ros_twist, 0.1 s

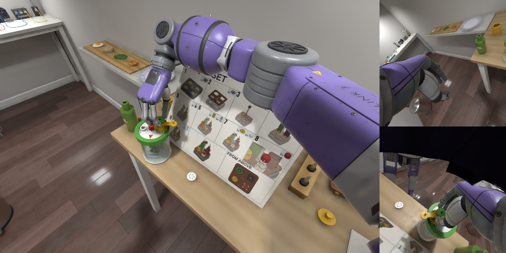R 484 -7 1072, -7 0 -100, -72 69 5, 23, tips 15 28 124, 24 65 126, 7 67 125, -10 40 66. L 392 333 1153, 0 0 -100, -100 -8 0, 28, tips 15 -25 124, 24 -68 125, 6 -68 125, -10 -41 66. Base. Head -12 46. Camera 104 -16 1418, 68 -14 -72, -21 -98 0

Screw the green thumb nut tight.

right_twist: {linear: {x: 0.000, y: 0.000, z: 0.000}, angular: {x: 0.00, y: 0.00, z: 0.00}}
right_gripper: {position: 0.005}
right_thumb: {thumb_x: 0.009, thumb_y: 0.074, thumb_z: -0.020}
right_index: {index_x: -0.010, index_y: -0.041, index_z: -0.010}
right_middle: {middle_x: -0.010, middle_y: -0.041, middle_z: -0.010}
right_ring: {ring_x: 0.000, ring_y: -0.003, ring_z: -0.022}
left_twist: {linear: {x: 0.000, y: 0.000, z: 0.000}, angular: {x: 0.00, y: 0.00, z: 0.00}}
left_gripper: {position: 0.028}
left_thumb: {thumb_x: 0.000, thumb_y: 0.000, thumb_z: 0.000}
left_index: {index_x: 0.000, index_y: 0.000, index_z: 0.000}
left_middle: {middle_x: 0.000, middle_y: 0.000, middle_z: 0.000}
left_ring: {ring_x: 0.000, ring_y: 0.000, ring_z: 0.000}
cmd_vel: {linear: {x: 0.000, y: 0.000}, angular: {z: 0.00}}
head: {pan: 0.00, tilt: 0.00}
